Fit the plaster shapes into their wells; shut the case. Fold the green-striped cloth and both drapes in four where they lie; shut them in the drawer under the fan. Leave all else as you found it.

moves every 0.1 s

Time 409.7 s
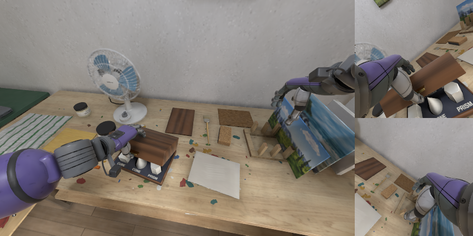C544 R582566326500600500514500599069t515505625i524589626m507589626r490540566e626535244 L463607324512595530466533412074t515498624i521409626m504409626r488408622e385564248 E500543

L497511491507500497500t500502500i500498500m500499500r500498500
L497511492507500498500t500501500
L497511492507500498500t500502500i500498500m500498500r500498500
L497512493507500497500r500499500
L497512493507500497500t500502500i500498500m500498500r500498500
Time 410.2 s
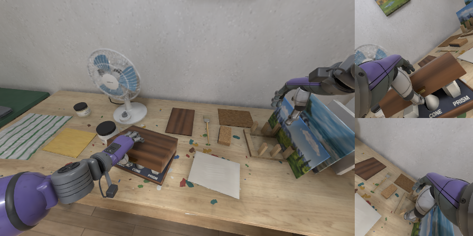C544 R582566326500600500514500599069t515505625i524589626m507589626r490540566e626535244 L461613320516589542468545417079t515501624i521407626m504407626r488406622e384566239 E500543

L498512493507500497500m500498500
L498512493507500497500t500502501i500498500m500498500r500498500
L498511495506500498500
L498510496505500498500t501501500m500498499r500499500
L499510497506500498500i500499500m500499500r500499500e504509488
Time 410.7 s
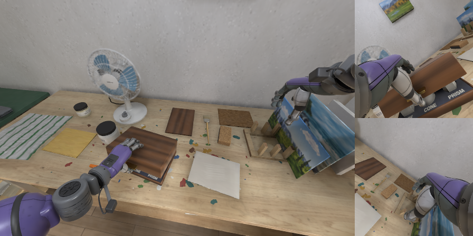C543 R582566326500600500514500599069t515505625i524589626m507589626r490540566e626535244 L460618317520583552470556422085t515505624i521404626m504404625r487404622e385570231 E500543

L499510497506500498500i500499500m500498500r500498500
L499509497505500498500
L499508497504499499500i500499500
L499508498504500499500m500499500
L499507498504500499500i500499500r500499500
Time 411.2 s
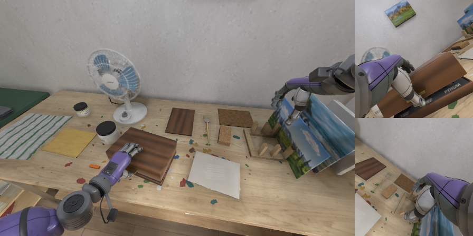C543 R582566325500600500514500599069t515505625i524589626m507589626r490540566e626535244 L460622316523578559472563428088t515505624i521403626m504403625r487402622e388575224 E500543

L499506499503500499500
L500505499503500499500t499499501i500499500m500499500r500499500
L500504500503500499500
L500505499502500499500m500499500r500499500
L500504500502500499500
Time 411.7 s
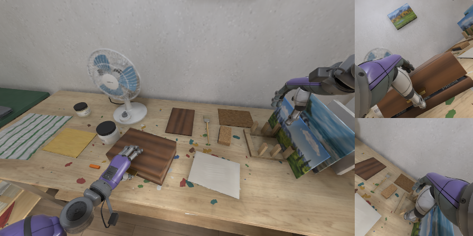C543 R582566325500600500514500599069t515505625i524589626m507589626r490540566e626535244 L460625315524574562473567431091t515508624i521401626m504402625r487401622e391579219 E500543

L500504500t500496501i500499500m500499500r500499500
L500503501502500499500
L500503501m500499500r500499500
L500503501502499499500t500495501
L500503501m500499500
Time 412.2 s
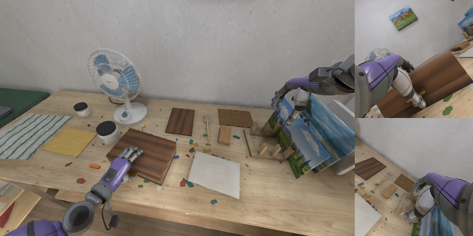C543 R582566325500600500514500599069t515505625i524589626m507589626r490540566e626535244 L459626315525572565474569432092t515507624i521400626m504401625r487400622e394582217 E500543

L500502501502500499500
L501502502
L501502502
L500501501501500500500t501497501
hold
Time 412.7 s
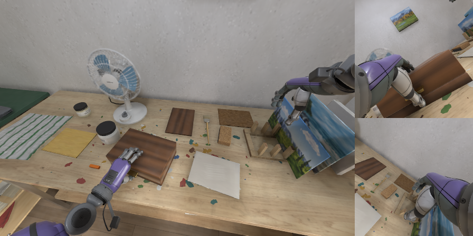C543 R582566325500600500514500599069t515505625i524589626m507589626r490540566e626535244 L460627315525571566474570434090t515506625i521400626m504400625r487400622e395583215 E500543

L500500501
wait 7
L500500500
L499500498t500498501
L498500496
L498500494
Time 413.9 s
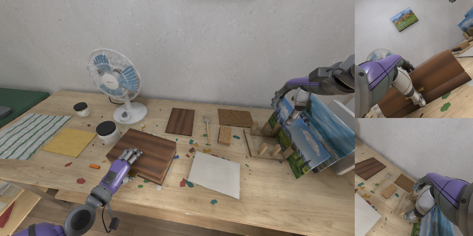C544 R582566325500600500514500599069t515505625i524589626m507589626r490540566e626535244 L459628314525571566474571434090t515505625i521400626m504400625r487400622e394582215 E500543

L498499494t499500500r500501500
L498499494498500501500t500496501i499503501m500502500r500499500
L498499494497500501500t500491501i499506501m500503500
L498498493497500501500t500502500i499500500m500500499r500499500
L498498494497500501500t500499500i500502500m500501500r500506500
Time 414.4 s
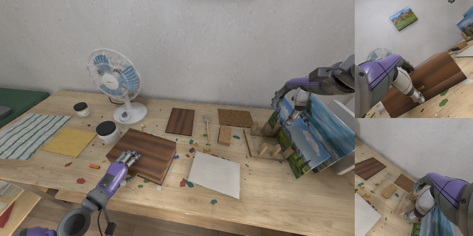C544 R582566325500600500514500599069t515505625i524589626m507589626r490540566e626535244 L458627310524573564474568432081t515499626i521403626m504402625r487399622e392579213 E500543

L498498494497500501500t500507498i500496499m500498500r500501500
L498498494496500501500i501497499r500499500
L497498494496500501500i500497499
L498498495497500501500
L498498496498500501500
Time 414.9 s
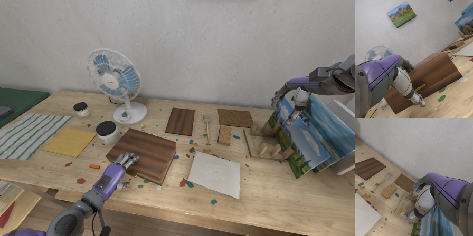C544 R582566325500600500514500599069t515505625i524589626m507589626r490540566e626535244 L457626307523577559472563428090t515506624i521400625m504400625r487400622e389575214 E500543

L499499497
L499499498499500501500
hold
hold
hold
L500501499
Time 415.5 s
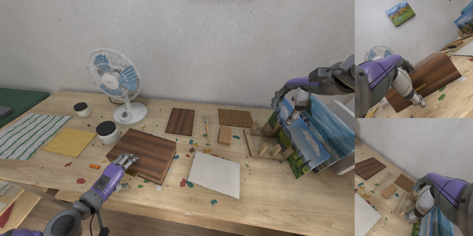C544 R582566325500600500514500599069t515505625i524589626m507589626r490540566e626535244 L456626306522579558472562427091t515506624i521400625m504400625r487400622e388573215 E500543

L500502499
L500503500
L500503501
L500503500
L500504500
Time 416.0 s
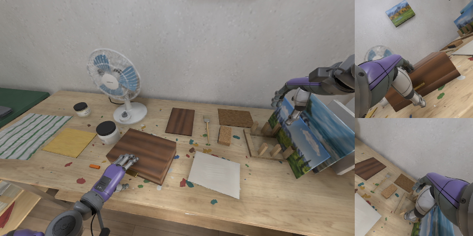C544 R582566325500600500514500599069t515505625i524589626m507589626r490540566e626535244 L456627306522578558472562427091t515506624i521399625m504400625r487400622e388574214 E500543

L500504500
L500504500
L500505500i501502501
L500506500
L500506500i501504501m500503501
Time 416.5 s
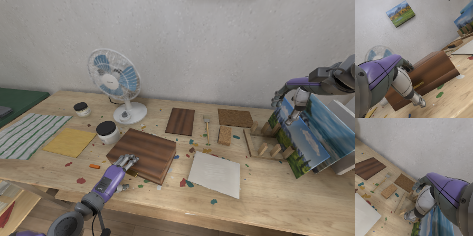C543 R582566326500600500514500599069t515505625i524589626m507589626r490540566e626535244 L456628306522578559472563428094t515506624i521397625m504397625r487399622e389575213 E500543

L500500500499500500500m500504501
Li500506501m500505501
Li500506502m500505501
hold
Lm501504501
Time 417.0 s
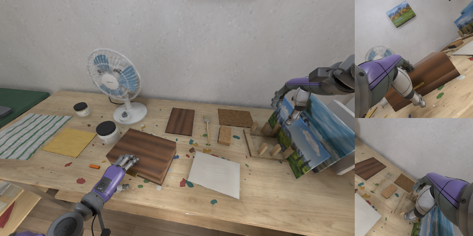C543 R582566325500600500514500599069t515505625i524589626m507589626r490540566e626535244 L456627306523578559472563428092t515506624i521399625m504399625r487399622e389575213 E500543

hold
L499499500i500505501m501505501
L498491498
L497482498m500504500
L494473499499500501500i500499499m500500499
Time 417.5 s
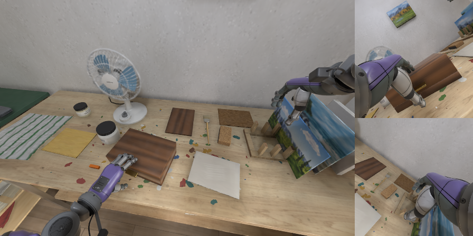C544 R582566325500600500514500599069t515505625i524589626m507589626r490540566e626535244 L456623306522578558472563427087t515506624i521404626m505404626r487399622e387571214 E500543

L491469502497499501500t500498500i500497499m499499499r500502500
L488469509493497501500i500498499
L485472514490496502500r500504500
L483474518489495503500t500494501i500504500m500503500
L481474520488495503500t500499500i500501500m500501500r500501500
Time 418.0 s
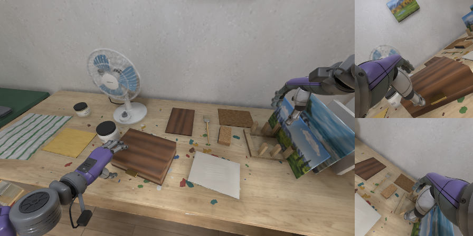C544 R582566325500600500514500599069t515505625i524589626m507589626r490540566e626535244 L449608310517586549474552418085t515503624i521403625m504403625r487403622e377551227 E500543

L481475520488495503500t500497500i500501500m500501500r500503500
L481475519488495503500t500488501i500506501m500503500r500505500
L481475519488495503500t500498500i500504500m500504500r500503500
L480475520488494503500t500497500i500504500m500505500r500504500
L480475521488494503500i500502499m500504500r500503500
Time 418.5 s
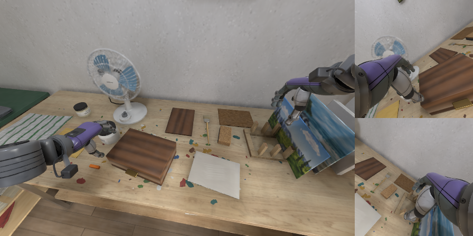C544 R582566325500600500514500599069t515505625i524589626m507589626r490540566e626535244 L438595320508595530480531407073t515497625i521408626m504408625r487407622e375537234 E500543

L481475520488495502500t500499499i500503499m500504500r500505500
L482475519488496502500t500498500i500503500m500503500
L483477518488496502500t500497500i500503500m500503500r500503500
L485480516489496502500t500494500i500505500r500502500
L488484513492497502500t500501500i500501500r500501500
